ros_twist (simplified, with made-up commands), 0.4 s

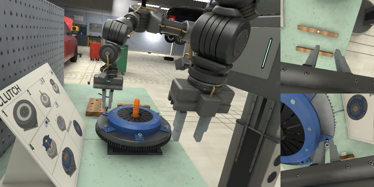R 594 -202 121, 0 0 -100, 96 -28 0, 12. L 526 216 212, -4 -17 -98, -97 25 -1, 40. Base. Camera 789 509 406, -41 -86 -29, -91 39 12

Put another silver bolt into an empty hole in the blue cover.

right_twist: {linear: {x: 0.000, y: 0.000, z: -0.024}, angular: {x: 0.00, y: 0.00, z: 0.00}}
right_gripper: {position: 0.000}
left_twist: {linear: {x: 0.000, y: 0.000, z: 0.000}, angular: {x: 0.00, y: 0.00, z: 0.00}}
left_gripper: {position: 0.040}
cmd_vel: {linear: {x: 0.000, y: 0.000}, angular: {z: 0.000}}
